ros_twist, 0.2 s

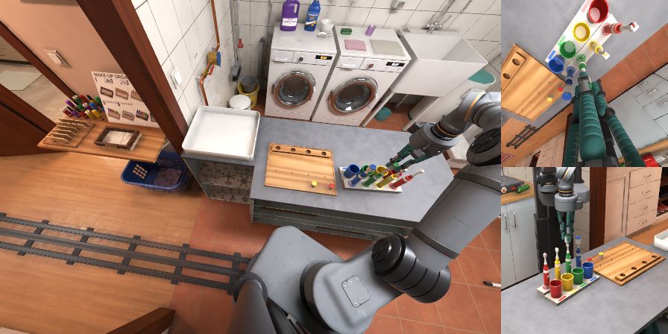R 633 -83 236, 0 0 -100, 43 -90 0, 25. Base. Camera -6 207 839, 41 29 -87, 57 -82 0

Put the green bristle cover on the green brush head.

twist: {linear: {x: 0.001, y: -0.005, z: -0.047}, angular: {x: 0.00, y: 0.00, z: 0.00}}
gripper: {position: 0.022}
cmd_vel: {linear: {x: 0.000, y: 0.000}, angular: {z: 0.00}}
